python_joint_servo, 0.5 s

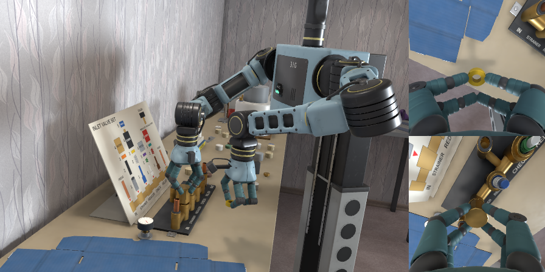R joints 54 4 -71 81 -128 97 60, 436 48 905, 0 0 -100, -99 -14 0, 17, tips 19 -17 130, 19 16 130, -19 14 129, -19 -15 129. L joints 85 68 -109 132 -108 73 -22, 338 228 921, 1 -1 -100, 2 -100 1, 21, tips 19 18 109, 19 -19 109, -19 -7 109, -19 7 109. Torso joints 769. Base. Camera 696 1096 1348, -28 -93 -25, -96 27 7
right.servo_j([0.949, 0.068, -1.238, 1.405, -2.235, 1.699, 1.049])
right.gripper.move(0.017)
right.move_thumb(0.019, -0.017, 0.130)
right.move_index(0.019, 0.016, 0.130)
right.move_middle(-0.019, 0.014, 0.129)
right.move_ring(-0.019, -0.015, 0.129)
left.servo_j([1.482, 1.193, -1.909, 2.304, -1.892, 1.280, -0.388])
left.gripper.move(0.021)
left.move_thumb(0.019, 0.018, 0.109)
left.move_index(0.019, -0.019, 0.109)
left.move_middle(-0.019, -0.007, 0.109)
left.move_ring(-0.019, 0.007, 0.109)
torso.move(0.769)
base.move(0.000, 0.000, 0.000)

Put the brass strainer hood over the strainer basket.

right.servo_j([0.858, 0.042, -1.130, 1.412, -2.354, 1.761, 2.165])
right.gripper.move(0.002)
right.move_thumb(0.017, 0.005, 0.120)
right.move_index(0.023, -0.020, 0.106)
right.move_middle(-0.015, -0.020, 0.106)
right.move_ring(-0.015, 0.020, 0.107)
left.servo_j([1.480, 1.190, -1.910, 2.305, -1.895, 1.280, -0.383])
left.gripper.move(0.006)
left.move_thumb(0.019, 0.017, 0.108)
left.move_index(0.019, -0.016, 0.107)
left.move_middle(-0.019, -0.005, 0.107)
left.move_ring(-0.019, 0.005, 0.107)
torso.move(0.770)
